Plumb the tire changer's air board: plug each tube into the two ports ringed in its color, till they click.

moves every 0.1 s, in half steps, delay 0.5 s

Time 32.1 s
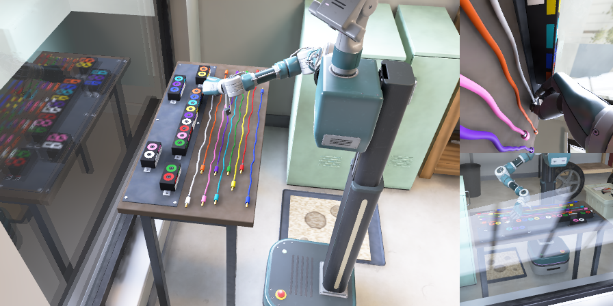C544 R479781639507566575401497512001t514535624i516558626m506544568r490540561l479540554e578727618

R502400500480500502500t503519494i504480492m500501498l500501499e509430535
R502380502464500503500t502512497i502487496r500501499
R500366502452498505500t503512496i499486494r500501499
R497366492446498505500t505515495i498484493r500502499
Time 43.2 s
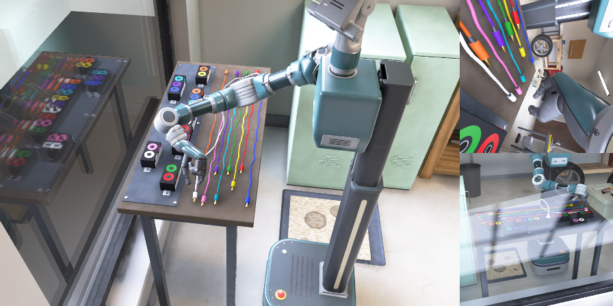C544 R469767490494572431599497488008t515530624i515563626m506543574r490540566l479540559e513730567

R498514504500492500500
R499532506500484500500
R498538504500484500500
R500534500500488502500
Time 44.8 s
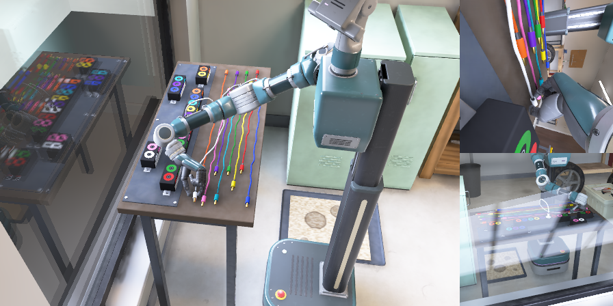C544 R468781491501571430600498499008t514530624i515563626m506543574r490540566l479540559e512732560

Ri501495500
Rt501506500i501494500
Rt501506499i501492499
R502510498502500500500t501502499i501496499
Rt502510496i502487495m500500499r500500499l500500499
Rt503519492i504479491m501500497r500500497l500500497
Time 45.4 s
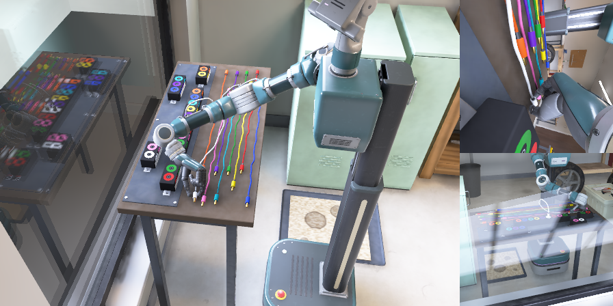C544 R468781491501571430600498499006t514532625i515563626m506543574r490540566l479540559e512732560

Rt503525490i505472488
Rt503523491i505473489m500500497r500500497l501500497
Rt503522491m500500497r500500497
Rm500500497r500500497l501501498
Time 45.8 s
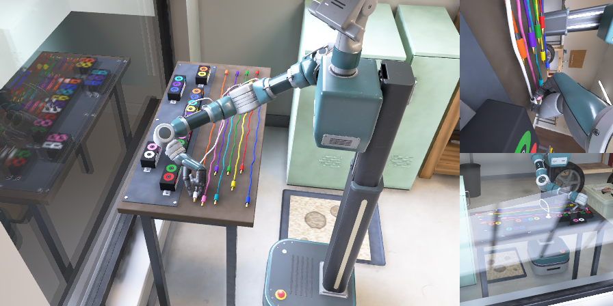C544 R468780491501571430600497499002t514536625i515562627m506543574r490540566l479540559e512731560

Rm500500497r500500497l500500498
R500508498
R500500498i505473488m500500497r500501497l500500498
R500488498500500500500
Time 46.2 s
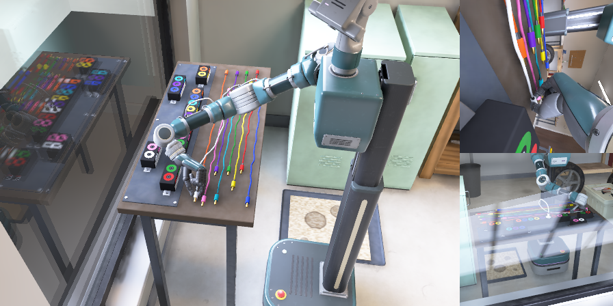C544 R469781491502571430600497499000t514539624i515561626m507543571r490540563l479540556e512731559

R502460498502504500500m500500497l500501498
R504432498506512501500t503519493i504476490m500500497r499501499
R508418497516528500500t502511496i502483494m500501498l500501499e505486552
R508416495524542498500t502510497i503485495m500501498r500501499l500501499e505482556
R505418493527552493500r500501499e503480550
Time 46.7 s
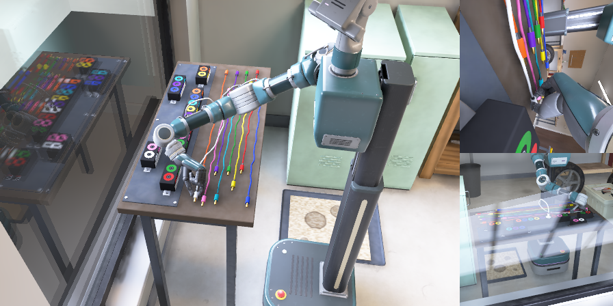C544 R468780491502572430600497499000t514539624i515561626m507544567r490540559l479540553e512731559

R503424494527554491500i502487496r500502499e500476538
R501428494527554489500t501512496
R500430496527554487500i501488496
R496436498524554482500
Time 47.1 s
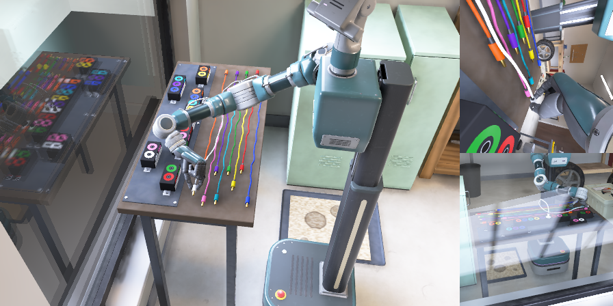C544 R468770491495575434599497490000t514537624i515560626m507544563r490541557l478541551e512730566

R492440503522554480500
R483446508520552478500
R475454514520552478500
R466470523518554474500
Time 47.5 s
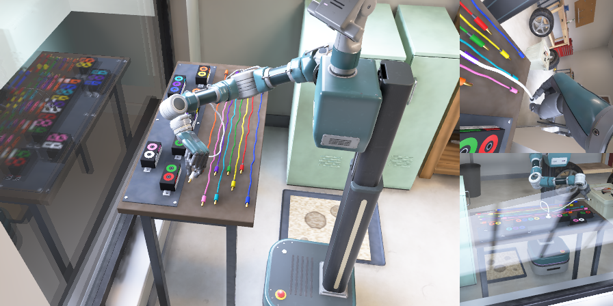C544 R468754491479587455589498455001t515536625i516560626m507545562r490543556l478542551e512725574

R461484528516554474500
R457494532511552473500
R457498534509552473500
R457500534507552471500e494480505
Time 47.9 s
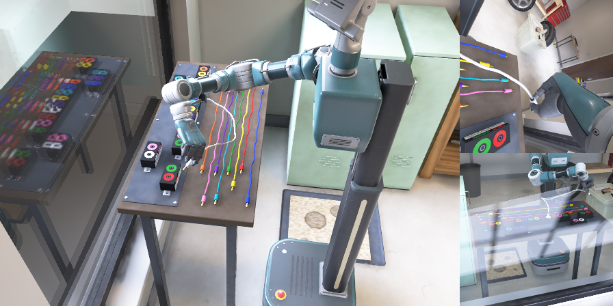C544 R466742493479595479566498425001t514536625i516560626m507545562r490543556l478542551e509718576

R455500534505552471500
R455500536501552470500
R455498536499554470500
R456500538497554470500
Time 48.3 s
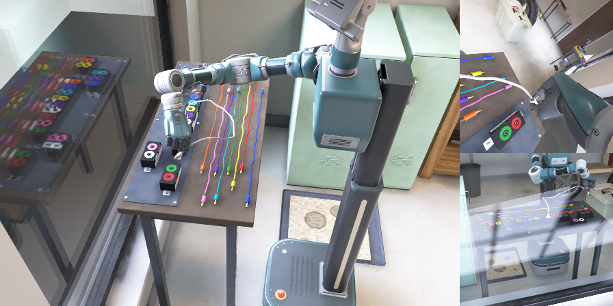C544 R458738499492600495534498406001t514536625i516560626m507545562r490543556l478542551e507713577

R456500540493552473500
R456502540491552473500
R456502542487552473500
R456502542486552475500
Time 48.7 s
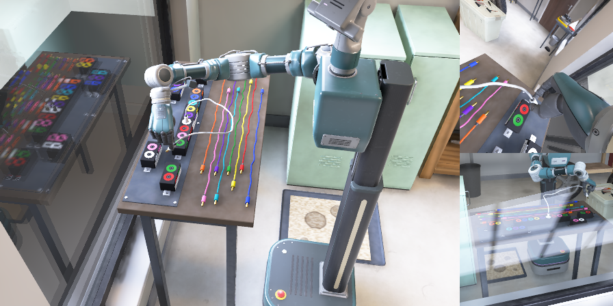C544 R450739507513599498497498400001t514536625i516560626m507545562r490543556l478542551e506709577

R454502547484552477500
R454502547482552478500
R454508547478552480500
R460528542476552482500e518522518
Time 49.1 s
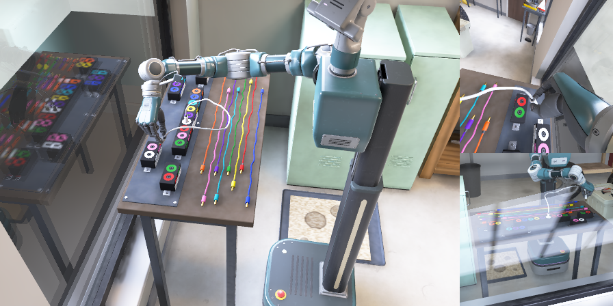C544 R441738515530594486460499408001t514536625i516560626m507545562r490543556l478542551e506709578

R469550535476550484500t502513495i502487495
R484568522479542488500
R495578509483532494500
R502572500492518497500t502512496i502488496
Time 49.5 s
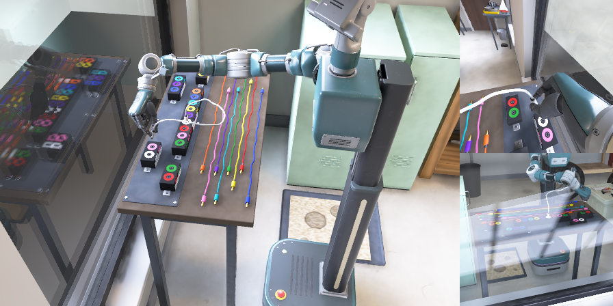C544 R431739524537585462430499429001t514536625i516560626m507545562r490543556l478542551e508710580

R502556498
R502534496
R502520496
R502508500
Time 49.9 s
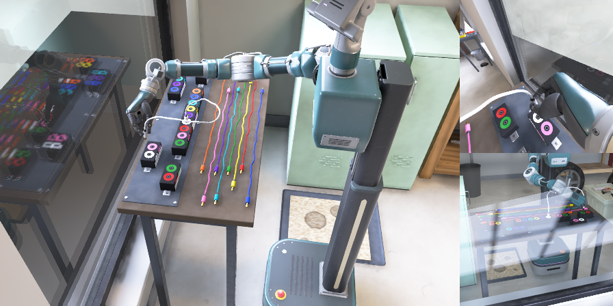C544 R424747531529573438410499457001t514536624i516559625m507545562r490543556l478542551e512717584

R504504500
R504502498
R502502498
hold
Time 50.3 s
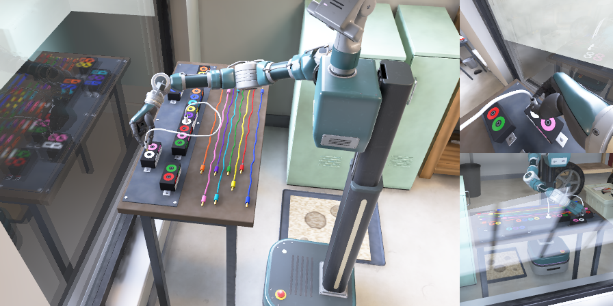C544 R424759531525570433407499464001t514536624i516559625m507545562r490543556l478542551e515723583

hold
hold
hold
R504500498500500498500
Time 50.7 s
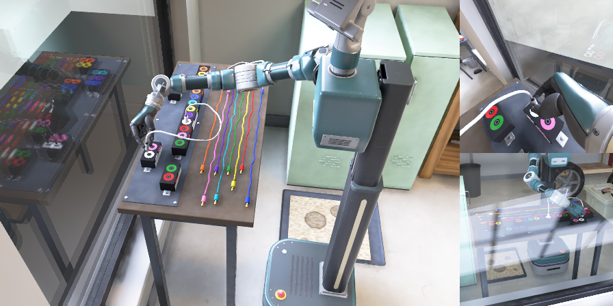C544 R424761531525570433407499464001t514536624i516559625m507545562r490543556l478542551e515724582

R506504501497500494500
R508506503493500491500
R508506501
R506506497498500496500
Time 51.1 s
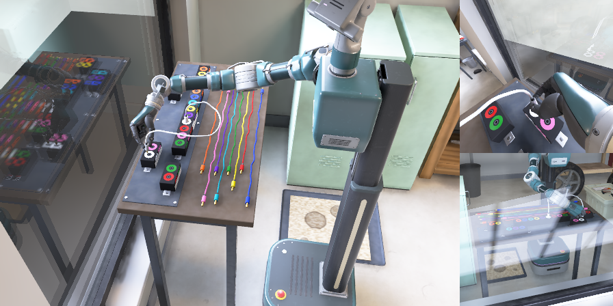C544 R424761531525570433407499464001t514536624i516559625m507545562r490543556l478542551e515724582

R504504496
R502504496
R502504498
R502502498
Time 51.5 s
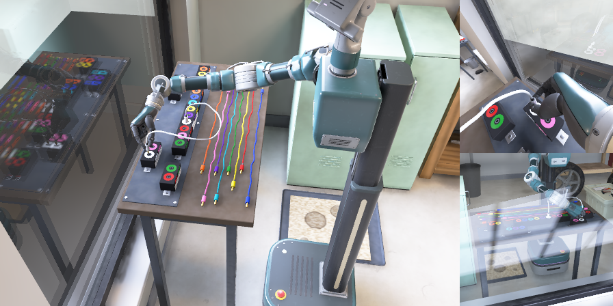C544 R424762531528567431407502464001t514536624i516559625m507545562r490543556l478542551e515724581

R502502498
R502502496
R502502496
R504502498
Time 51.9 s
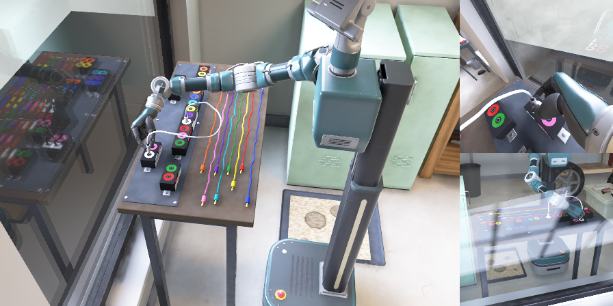C544 R425763531529566431407503464001t514536624i516559625m507545562r490543556l478542551e514724580

R504504500
hold
R502504498
hold
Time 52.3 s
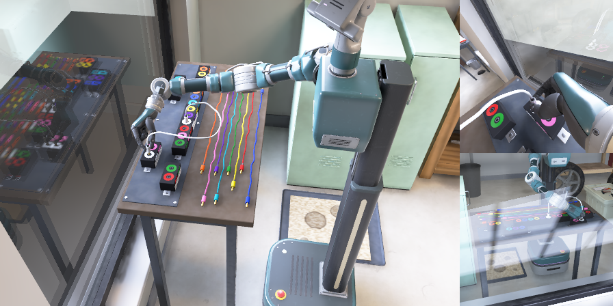C544 R424764531529566431407503464001t514536624i516559625m507545562r490543556l478542551e514724580

R504506498
R504506498t502515495i502486495
R504508498t503518494i503484494
R504508498t502520493i503481493
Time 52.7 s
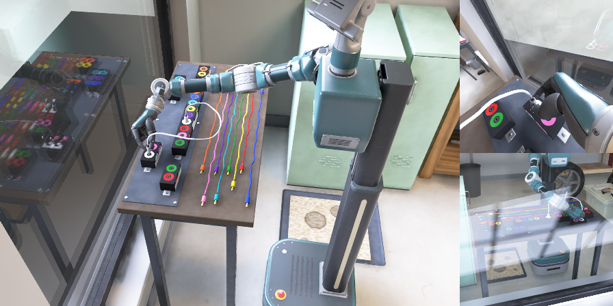C544 R424765531529566431407503464001t514536624i516559625m507545562r490543556l478542551e514725580

R504508496t503522492i504479492
Rt503524490i504477490
Rt503525490i504475489
hold
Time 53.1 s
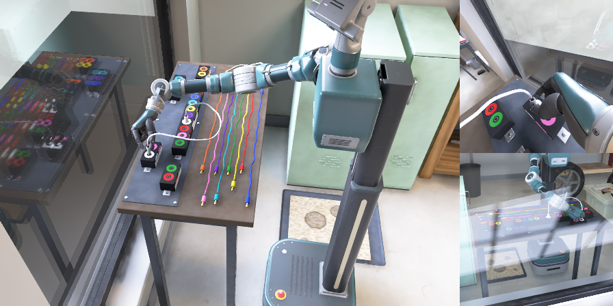C544 R424765531529566431407503464001t515536624i516559625m507545562r490543556l478542551e514725579

Rt502524490i502475489
hold
hold
hold
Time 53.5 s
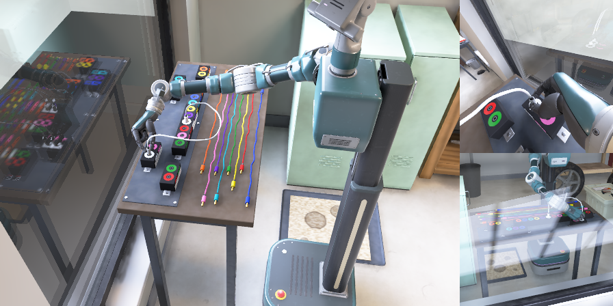C544 R424767531529566431407503464000t516537624i520559626m507545562r490543556l478542551e514725579

R504506498
R504508498t505535482i507466482m500500501
R504510498t506539479i508462478
R504514498t505539478i508462477
R506516497
R506520497
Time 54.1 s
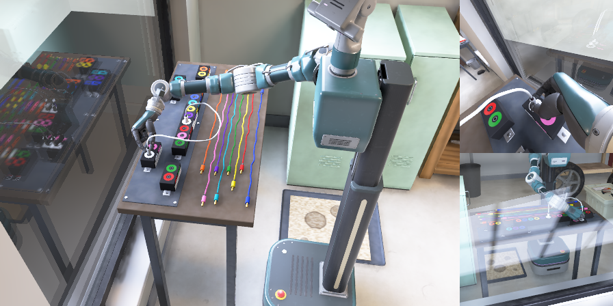C544 R424766531529566431407503464000t515537624i516559625m507545562r490543556l478542551e514725579

R506524497
R506526497
R506520497
hold
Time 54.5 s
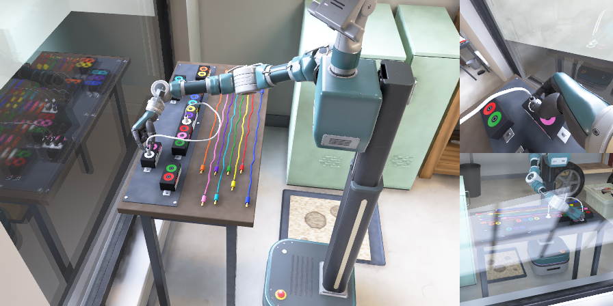C544 R424767531528566430407502464000t516538624i516559625m507545563r490543556l478542551e514725578

hold
R506508497t501521491i503479491
R504500498t499500500i500500501
R504498498t500499500i500501500
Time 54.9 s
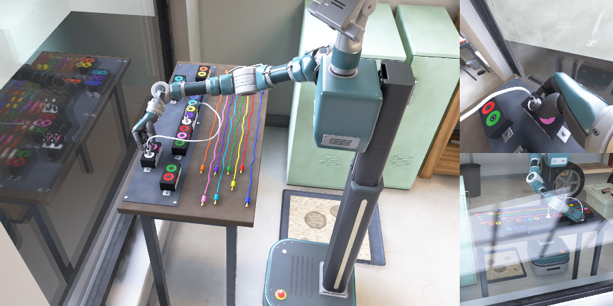C544 R424768531528566430407502464000t516538624i516559625m507545563r490543556l478542551e513725577

R504498498t501499500i501501500
R504496498t500499499i500502499
R504492498t500498499i500502499
R502482502t501497500i500504500
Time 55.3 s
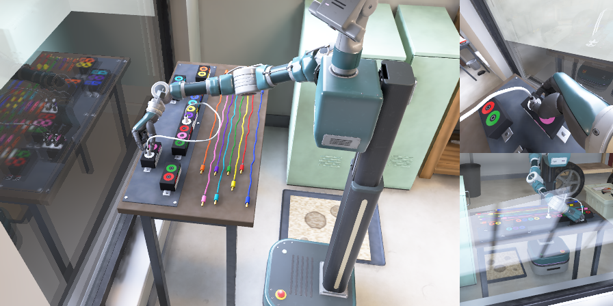C544 R424768531528566430407502464000t516538624i516559625m507545563r490543556l478542551e513725577

R501472508i500502500
R494460517t500497500i499500500m500499505r500499502l500499501
R492450523500498500500t499498500m500500506r500498506l501498505
R494436517506490503500r500498504l500499504e476452504
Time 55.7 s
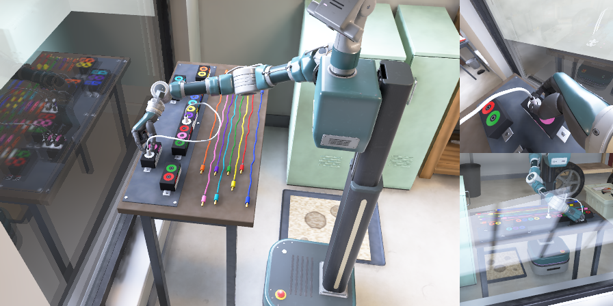C544 R424768531529566431407503464004t516535624i516562626m507545563r490543556l478542551e514725578

R498428504513478507500m500500502r500498506l501499506
R505422491523462514500m499500502r500499505
R517426484530446519500l501499504
R534442479532438523500m500500502r500500502
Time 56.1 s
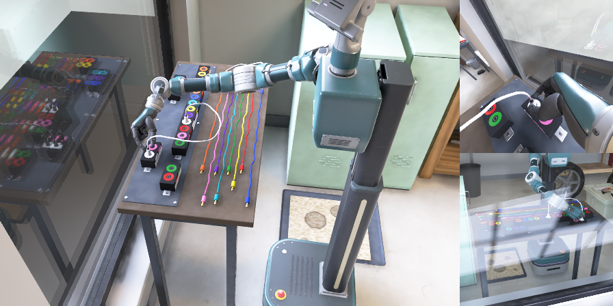C544 R424763533529566431407503464008t516532624i516564625m507544564r490543556l478542551e514724580

R552464477531438527500m500500502l500500501
R564482474525438530500m500500502r500500501
R564492476521438532500m500500502e510500523
R552496473517438534500m500500502
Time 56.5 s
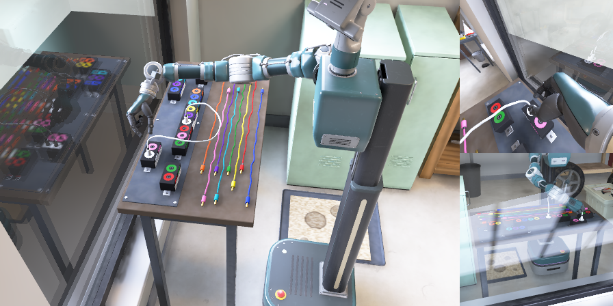C544 R423750536535573441413502451009t516530624i515564625m507544569r490540564l479539558e508713579

R540496474514438537500m500500502
R544498476510438537500
R555500483506438540500
R563500488502438540500
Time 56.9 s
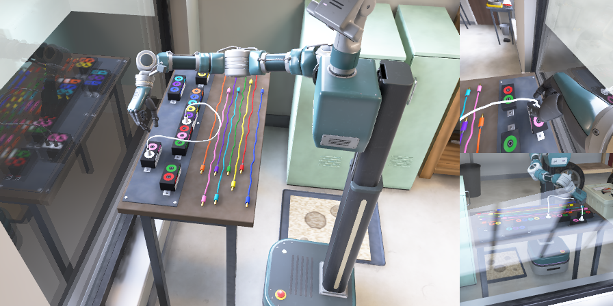C544 R432742533537589474441502419009t516530624i515564625m506544572r490540566l479539560e506707579

R565500490496438539500
R565500488492438537500
R563500488487438535500
R563500490485438536500e535522533
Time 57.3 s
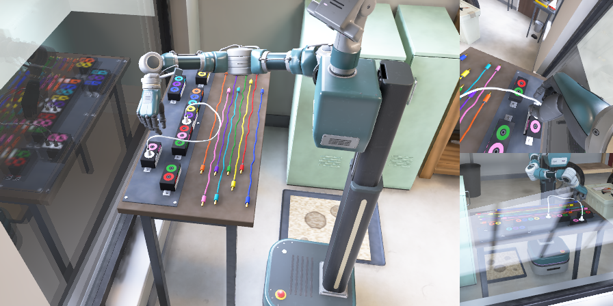C544 R440742529519598497480501402008t516530624i515564625m506544574r490540566l479539560e508708583

R563502490481436534500e535524529
R563504490477436530500e537528525
R561512488472436527500e534532517
R551528491470438525500
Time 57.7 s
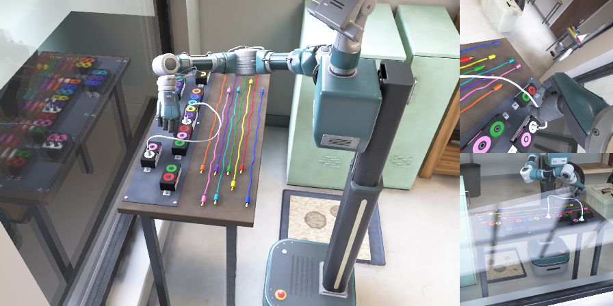C544 R452742527491600497524499403008t516530624i515564625m506544574r490540566l479539560e515713590

R541548492468438521500
R526568497466436517500
R512580499465440513500
R504586500477460508500
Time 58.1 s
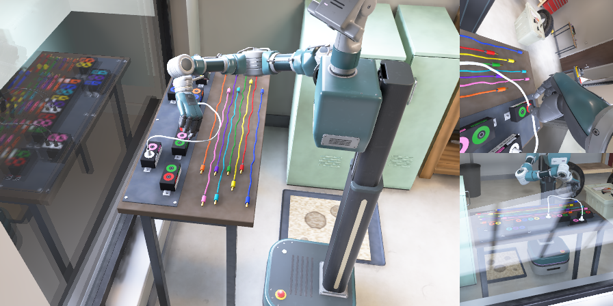C544 R464742525473593476564499423008t516530624i515564625m506544574r490540566l479539560e522718597

R504584498
R504570500500496502500
R504552500
R502528498
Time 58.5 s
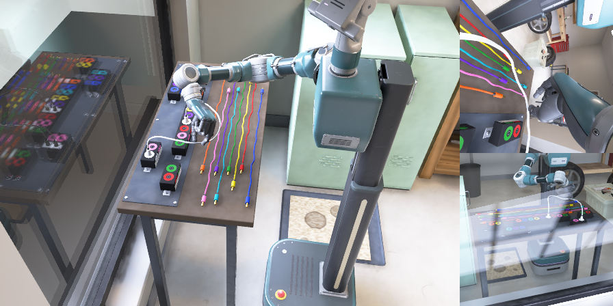C544 R472750523476580444591497458008t516530624i515564625m506544574r490540566l479539560e527726596

hold
hold
hold
hold
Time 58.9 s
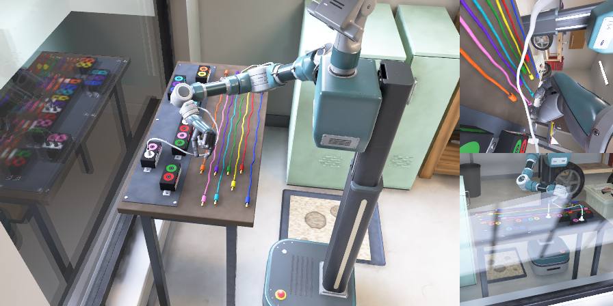C544 R473767522485572432597497475008t516530624i515564625m506544574r490540566l479539560e528733591

R498518502
R495534507500498500500
R494540505
R498532502
R498520500
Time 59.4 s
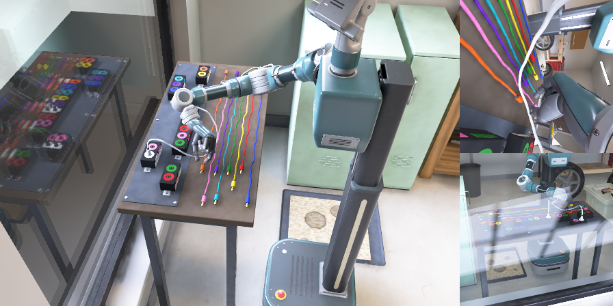C544 R473770522485572433597498475008t516530624i515564625m506544574r490540566l479539560e529734591

R496510500
R496508498
R498512498
R500514498
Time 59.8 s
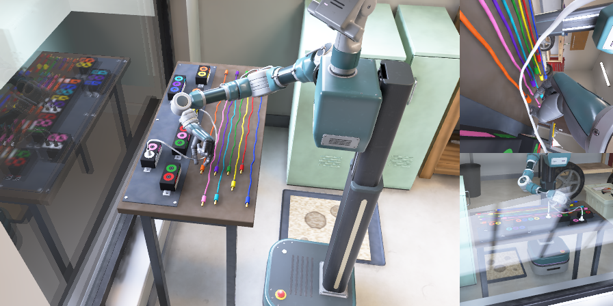C544 R472777524485572432597497476008t516530624i515564625m506544574r490540566l479539560e528735589

R500512498i500498500
R502508498i500499500e498496502
hold
Rt502505499i501494498m500500499r500500499l500500499
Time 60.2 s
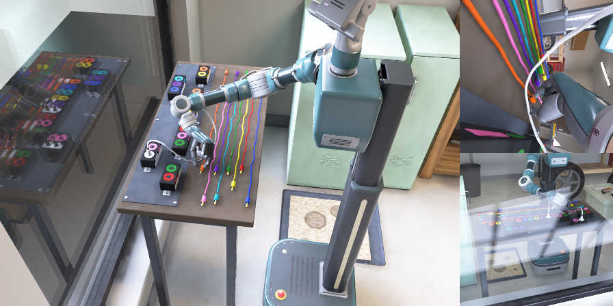C544 R472779524485572432597497476009t516530624i515565625m506544574r490540566l479539560e528735588

Rt502510498i502489497m500500497r500500497l500500497
Rt502511497i502488496l501500497
Ri502490497m500500497r500500497
Rt501500500i500497499m500500497r500500497l501501497
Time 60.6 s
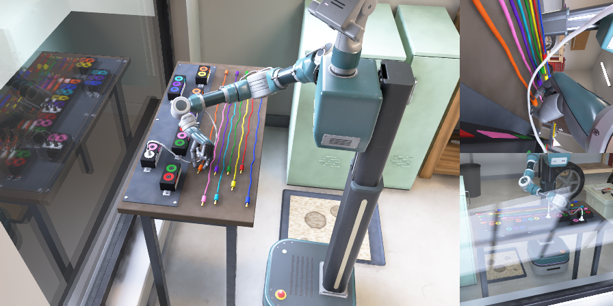C544 R471781524485572432597498476008t514531624i515564625m506544574r490540566l479539560e528735587

Rt501501500i501495499m500500497r500500497
Rt502509497i502488496m500500497
Rt503518493i504479492m500500497r500501498l500501498
Rt503520492i504478491m500500497r500501498
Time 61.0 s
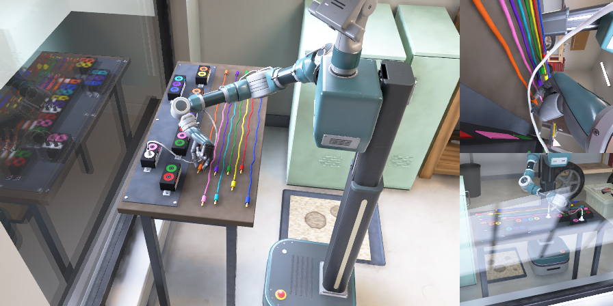C544 R471781524485572432597497476001t514536623i516561624m506544571r490540563l479539557e527735587

Rm500500497r500501498l500500498
Rm500500497r499501498l500501498
Ri504478491m500501498
Rr500501498
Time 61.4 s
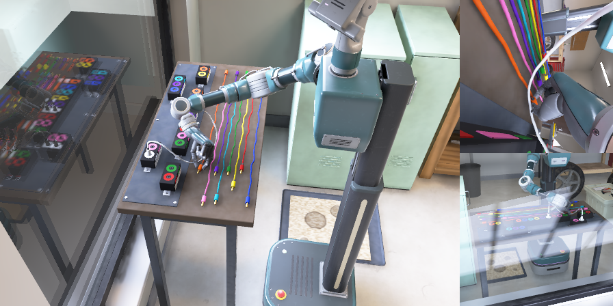C544 R471781524485572432597497476001t515536623i516561624m507544568r490540560l479540554e527735587

Rr500501499
hold
R502498500
R500488498
R502460498502504500500
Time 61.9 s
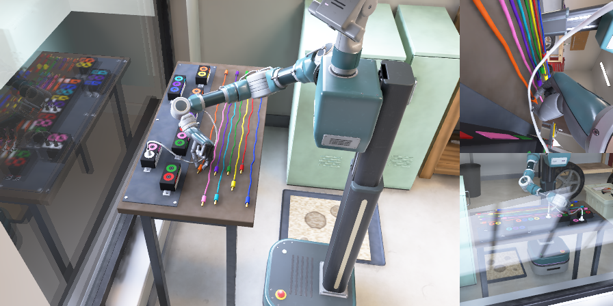C544 R471781524485572432597497476000t515538622i516560624m507545563r490542556l478542551e527735587

R504430496504510500500t502513496i503484495m500500499r500501499
R506406495512526497500t501506499i501491498l500500499
R505392493520542494500t501507498i501490497
R506386495523550490500t501509498i501490497e508460545
R504390496523552488500t502512497i502487496e502454540
R502398500521554484500t502515495i502485494e495454533
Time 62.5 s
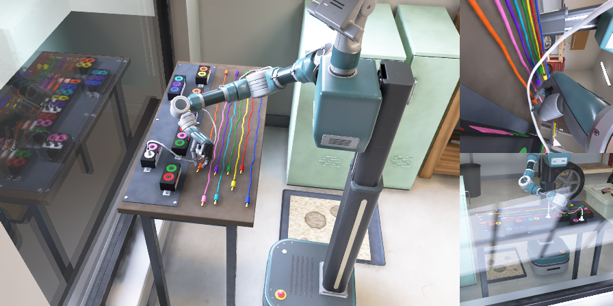C544 R471778524485572433597497475000t515537622i516560624m507545563r490542556l478542551e528734588

R501406506518554482500t502518494i503482493l500500501e495456527
R500418524518554480500t503520492i504480492e499454528
R498434540516554478500t502518493i503482493
R494460561514554477500t501510497i500489497
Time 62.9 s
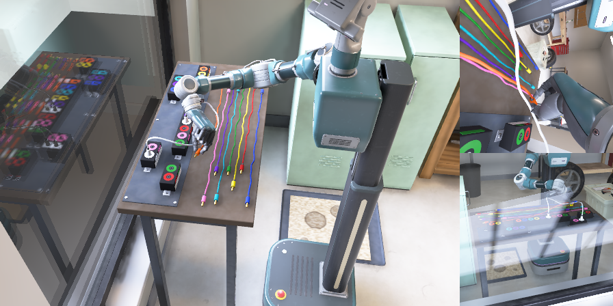C544 R471758524473580447588498452002t515535624i516559625m507545562r490543556l478542550e530729597

R493484571512554475500
R491496577512552475500
R491498575510552475500
R491498575505552473500
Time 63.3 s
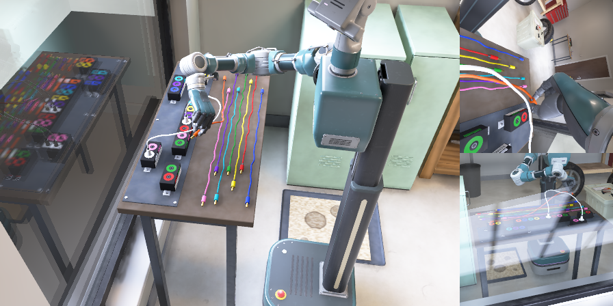C544 R471739527468590471564498423001t515536624i518558625m507545562r490543556l478542551e529719603

R491500575503554474500
R491498577501552474500
R491498577499552474500
R491498575495552472500
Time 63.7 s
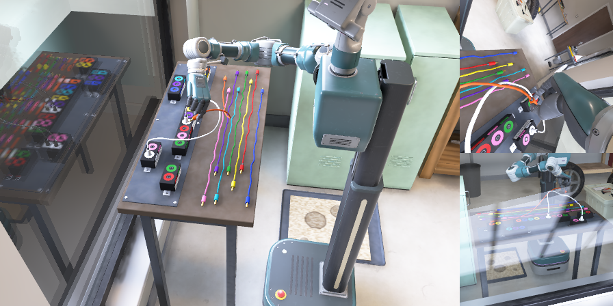C544 R470734542477597491530498405001t514535624i516559626m507545562r490543556l478542551e534713610

R491500577493554473500e524482520
R492500579492552475500e526482520
R492500579490552477500
R492500579486552479500
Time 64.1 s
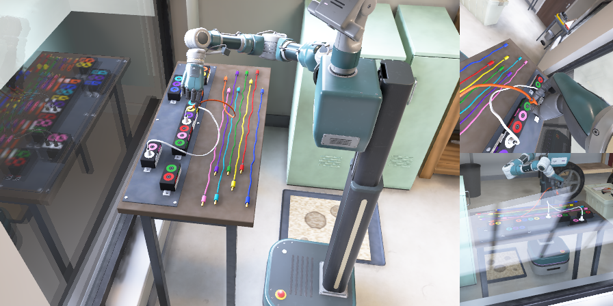C544 R468734558494600499493499400001t514535624i516559626m507545562r490543556l478542551e539710615

R492500583484552479500
R494500585482552480500
R494500585480552482500
R494500585478552484500
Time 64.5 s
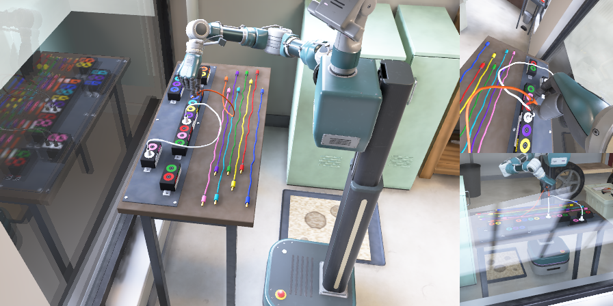C544 R467734574512599494457499410001t514535624i516559626m507545562r490543556l478542551e544707619

R495500589479552486500
R497500591477552488500
R497500593475552490500
R497504597475552492500e519494506
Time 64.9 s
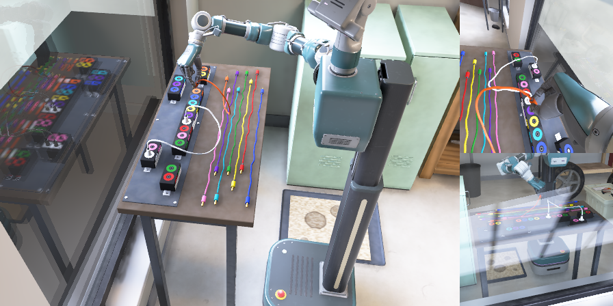C544 R465734591522595476427499431001t514535624i516559626m507545562r490543556l478542551e550705621

R497514597476552496500
R500544578474552499500
R503578554474550501500t503512496i502488495
R505594528482536502500t503515495i502486494
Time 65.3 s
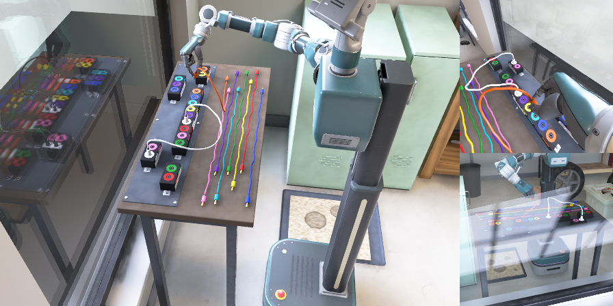C544 R463734608518587454407499462001t514535624i516559626m507545562r490543556l478542551e555705623

R505590510492520501500t502511496i501490496
R502574496
R499556494
R502534496
